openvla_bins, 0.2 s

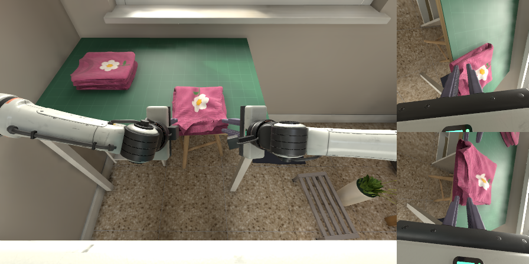R 91 -20 597, -32 -13 94, 0 -99 -14, 20. L -81 -21 597, 11 -16 98, 0 -99 -16, 20. Base. Head 0 55. Camera 1295, 0 -57 -82

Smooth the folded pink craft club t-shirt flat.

128 135 121 128 124 127 48 128 135 120 128 127 129 49 128 128 128 128 128
